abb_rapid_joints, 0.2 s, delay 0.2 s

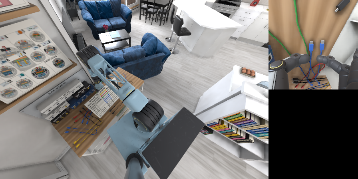R joints -7 70 -5 83 25 42 142, 733 104 880, -21 19 -96, -91 -39 13, 17, tips 0 -22 158, 30 122 159, 0 19 161, -30 123 159. Torso joints 760. Base. Camera -7 158 1898, 41 -35 -84, -65 -76 0
MoveAbsJ [-7.3,69.7,-4.9,83.0,25.2,41.9,141.9], vmax, fine, tool0;
g_MoveTo 17.2;
Set_thumb [0.0,-21.6,158.2];
Set_index [30.3,122.4,159.1];
Set_middle [0.0,19.0,160.6];
Set_ring [-30.3,122.7,158.9];
Set_torso [760.5];
Set_base [0.0,0.0,0.0];

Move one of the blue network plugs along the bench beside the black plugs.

MoveAbsJ [-6.9,70.5,-4.7,82.5,25.8,42.0,142.3], vmax, fine, tool0;
g_MoveTo 17.3;
Set_thumb [0.0,-22.0,158.2];
Set_index [30.3,125.1,156.5];
Set_middle [0.0,19.1,160.5];
Set_ring [-30.3,124.7,157.0];
